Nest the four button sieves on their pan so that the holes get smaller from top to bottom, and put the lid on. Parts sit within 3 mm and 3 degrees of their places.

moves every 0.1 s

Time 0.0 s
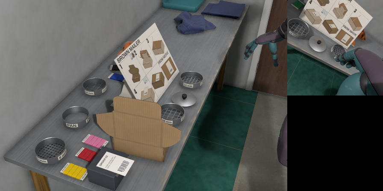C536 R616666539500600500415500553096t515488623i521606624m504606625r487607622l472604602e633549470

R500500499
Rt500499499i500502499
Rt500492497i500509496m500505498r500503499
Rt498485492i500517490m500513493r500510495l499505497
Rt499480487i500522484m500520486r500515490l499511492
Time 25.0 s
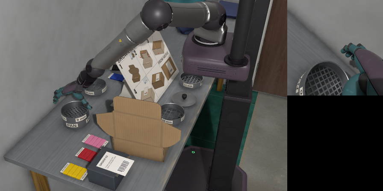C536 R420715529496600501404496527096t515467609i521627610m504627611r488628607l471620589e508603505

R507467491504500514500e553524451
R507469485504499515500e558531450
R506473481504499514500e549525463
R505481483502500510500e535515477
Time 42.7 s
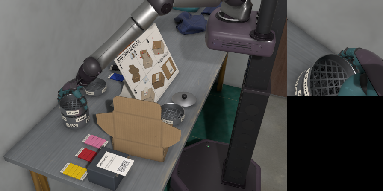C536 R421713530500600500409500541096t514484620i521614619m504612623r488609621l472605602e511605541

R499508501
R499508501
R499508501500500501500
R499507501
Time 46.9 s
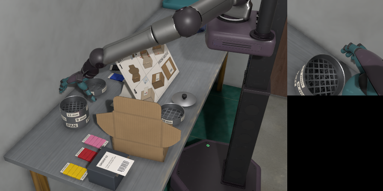C536 R429701529499600500409499541096t515466609i521627609m504627611r488628607l470620589e534611512

R567472492e555448467
R570479492500499499500e558455471
R572486491e559462475
R574492490
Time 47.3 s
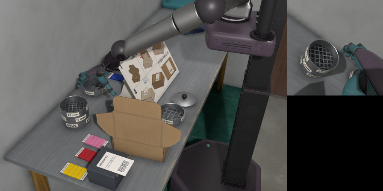C536 R451693525498600500409499541096t515466609i521627609m504627611r488628607l470620589e550595503

R574498489
R574502490
R574505491
R573508496
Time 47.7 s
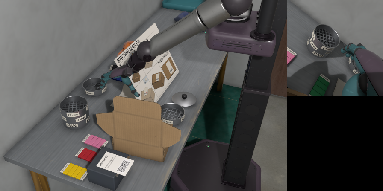C536 R475692521499600500409499540096t515466609i521627609m504627611r488628607l470620589e568586498

R573512501
R571518508
R568524515500499499500
R565529522
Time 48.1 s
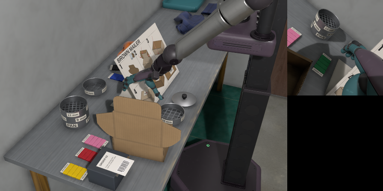C536 R498697522499600500408499540096t515466609i521627609m504627611r488628607l470620589e581582497

R562533528
R558536531
R554538531
R545536527
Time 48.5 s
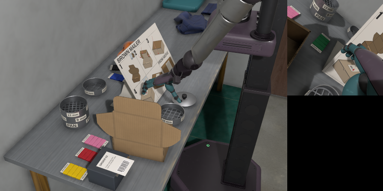C536 R518708530499600500408499540096t515466609i521627609m504627611r488628607l470620589e575579499

R534533522
R522526515500500499500
hold
hold
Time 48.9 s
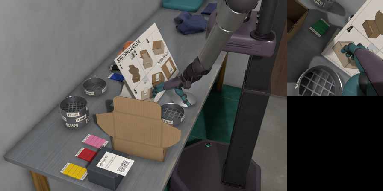C536 R527716536500600500408500540096t515466609i521627609m504627611r488628607l470620589e570585498

hold
hold
hold
R500513502
R501524501
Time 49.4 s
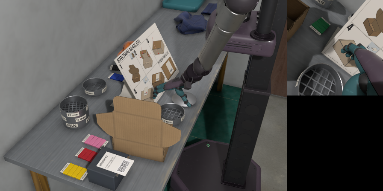C536 R527717536500600500408500540096t515466609i521627609m504627611r488628607l470620589e570586498

R502534502
R501536501
R500532502
R499526502
